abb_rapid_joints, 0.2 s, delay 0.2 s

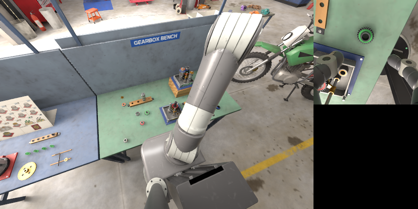R joints 39 26 -15 126 4 35 92, 323 -335 157, 0 0 -100, -97 -26 0, 74, tips 0 -49 176, 30 125 157, 0 48 178, -30 125 157. Torso joints 917. Base. Head -19 58. Camera 6 134 892, 51 -17 -84, -33 -95 0
MoveAbsJ [38.6,25.5,-14.9,125.9,4.3,34.7,92.4], vmax, fine, tool0;
g_MoveTo 73.9;
Set_thumb [0.0,-49.4,176.1];
Set_index [30.3,124.5,157.0];
Set_middle [0.0,47.8,178.3];
Set_ring [-30.3,125.0,156.5];
Set_torso [916.7];
Set_base [0.0,0.0,0.0];
Set_head [-19.0,57.6];

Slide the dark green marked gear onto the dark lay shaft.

MoveAbsJ [39.6,28.4,-13.8,125.8,6.7,31.6,91.8], vmax, fine, tool0;
g_MoveTo 73.3;
Set_thumb [0.0,-49.0,176.1];
Set_index [30.3,124.8,157.1];
Set_middle [0.0,47.1,178.4];
Set_ring [-30.3,125.9,156.0];
Set_head [-18.9,57.6];
